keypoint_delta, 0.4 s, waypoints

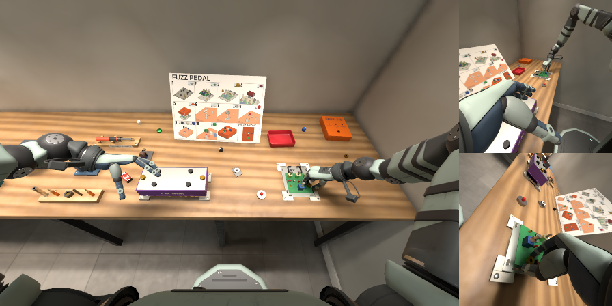R 316 612 325, 0 100 1, -87 0 50, 9, tips 14 25 105, 13 56 106, 6 38 59, -8 35 52. L -239 419 224, 51 66 -56, -74 1 -67, 81, tips 13 10 103, 18 -89 104, 3 -89 105, -11 -90 102. Base. Head 0 52. Camera 644, 0 78 62, 100 0 0

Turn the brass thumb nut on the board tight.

R500500500493500504506500496t487505499i512494499m500500500r500500500 L500500500 B500500500 E500500
